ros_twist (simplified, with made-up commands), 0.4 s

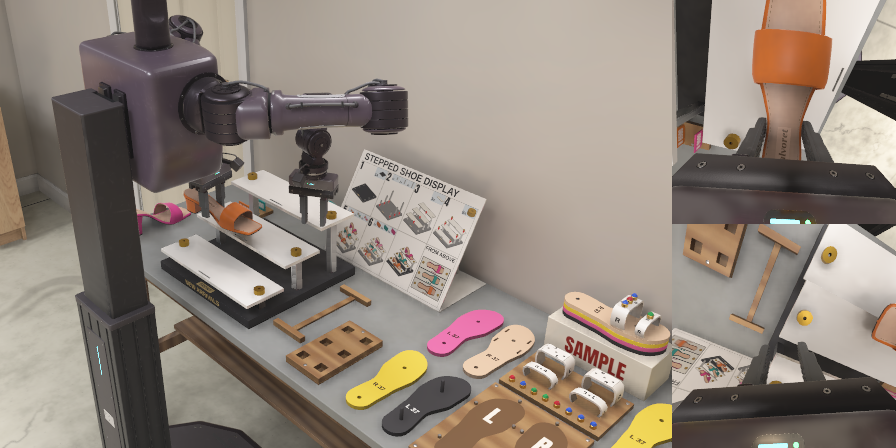R 359 -148 216, 0 0 -100, -51 86 0, 36. L 239 108 190, 1 0 -100, -98 -22 -1, 46. Base. Camera -744 -1402 1106, 60 64 -48, 73 -68 1

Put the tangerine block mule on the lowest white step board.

right_twist: {linear: {x: -0.001, y: -0.004, z: 0.001}, angular: {x: 0.00, y: 0.00, z: 0.00}}
right_gripper: {position: 0.036}
left_twist: {linear: {x: -0.080, y: -0.111, z: -0.140}, angular: {x: 0.00, y: 0.01, z: -0.43}}
left_gripper: {position: 0.039}
cmd_vel: {linear: {x: 0.000, y: 0.000}, angular: {z: 0.000}}
